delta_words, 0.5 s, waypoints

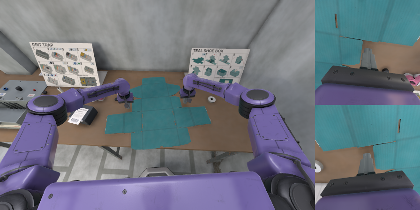R 201 691 493, 4 100 0, -99 4 -10, 0. L -208 692 452, -4 100 0, -99 -4 -10, 0. Base. Head -3 56. Camera 1537, 0 83 56, 100 0 0

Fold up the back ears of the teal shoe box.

R left 3 down 22 near 1 tipaway 0 L right 1 down 21 tipaway 0 B500500500
